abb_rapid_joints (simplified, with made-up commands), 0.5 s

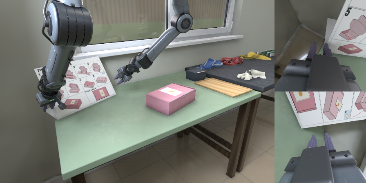R joints -2 22 -59 73 34 -16 -54, 410 -146 102, 79 9 -60, 60 7 80, 30. L joints -23 9 0 83 0 -19 12, 366 326 88, 65 7 -76, 11 -99 0, 26. Torso joints 704. Base. Camera -503 467 446, 70 -61 -37, -67 -74 -6
T_ROB_R: MoveAbsJ [-1.8,22.3,-58.5,73.0,33.5,-16.2,-53.6], v10, fine, tool0;
T_ROB_R: g_MoveTo 30.0;
T_ROB_L: MoveAbsJ [-23.3,8.8,0.1,82.6,0.3,-18.9,12.5], v10, fine, tool0;
T_ROB_L: g_MoveTo 26.3;
Set_torso [703.7];
Set_base [0.0,0.0,0.0];

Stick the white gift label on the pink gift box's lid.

T_ROB_R: MoveAbsJ [4.9,14.8,-57.4,56.9,28.8,-11.0,-50.4], v150, fine, tool0;
T_ROB_L: MoveAbsJ [-17.1,9.0,0.1,73.5,-0.4,-14.7,12.9], v80, fine, tool0;
